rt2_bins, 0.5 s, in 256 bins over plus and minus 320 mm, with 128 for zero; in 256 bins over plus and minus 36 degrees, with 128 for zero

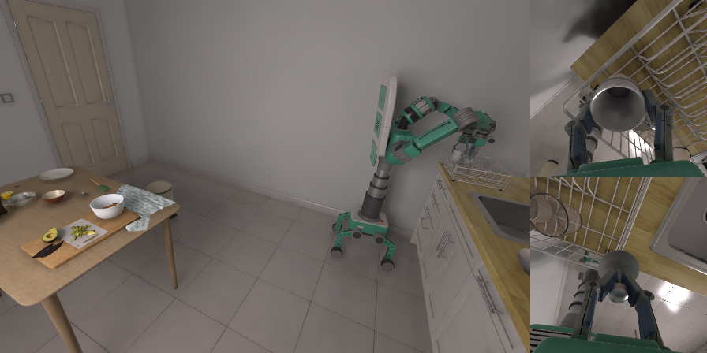R 471 -161 1122, 0 0 -100, 0 -100 0, 8. L 563 196 1044, -1 1 -100, 81 -59 -1, 69. Base. Camera -494 -2005 1619, -22 87 -44, 96 28 6

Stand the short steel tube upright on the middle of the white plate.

0 128 128 128 128 128 128 254 128 128 112 128 128 128 131 128 128 128
